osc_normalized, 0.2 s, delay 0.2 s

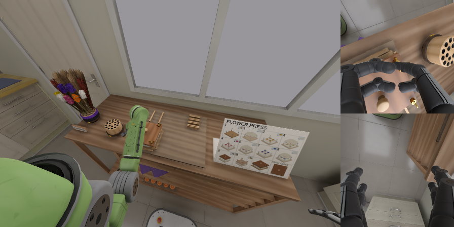R 236 -552 153, 0 0 -100, 98 22 0, 126, tips 18 -74 147, 18 74 147, -18 74 147, -18 -74 147. L 466 382 119, 0 42 -91, 38 84 39, 0, tips 1 -2 145, 18 -11 108, -18 -11 108, -18 11 109. Base. Camera 111 20 752, 69 18 -70, 25 -97 0

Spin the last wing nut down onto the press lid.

[0.003, -0.001, -0.001, 0.000, 0.000, 0.000, -1.00, 0.000, 0.000, 0.000, 0.000, 0.000, 0.000, 0.000, 0.000, 0.000, 0.000, 0.000, 0.000, 0.286, -0.020, 0.005, 0.001, 0.004, 0.002, 1.00, 0.000, 0.000, 0.000, 0.000, 0.000, 0.000, 0.000, 0.000, 0.000, 0.000, 0.000, 0.000, 0.000, 0.000, 0.000]
